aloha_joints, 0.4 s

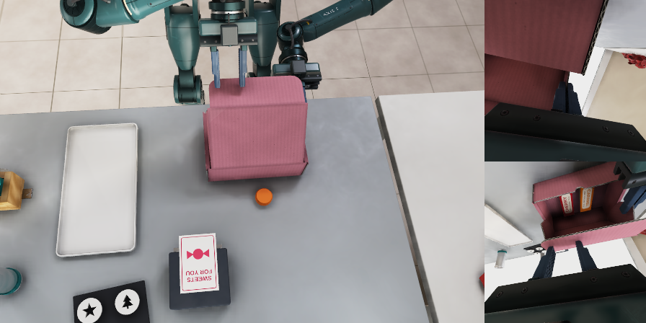R joints 55 17 -68 118 20 -107 74, 461 -23 992, 65 -1 -76, 1 100 0, 40. L joints 35 40 -85 108 -53 -72 104, 497 138 902, 100 -3 -4, 3 100 1, 2. Torso joints 432. Base. Camera 907 -75 1635, -38 9 -92, 10 99 5
[0.612, 0.701, -1.488, 1.889, -0.921, -1.252, 1.820, 0.02, 0.958, 0.291, -1.185, 2.056, 0.348, -1.869, 1.287, 0.37, 0.432, 0.000, 0.000, 0.000]

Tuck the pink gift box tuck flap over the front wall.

[0.611, 0.701, -1.489, 1.888, -0.927, -1.253, 1.824, 0.03, 0.899, 0.323, -1.254, 2.012, 0.233, -1.750, 1.306, 0.37, 0.432, 0.000, 0.000, 0.000]
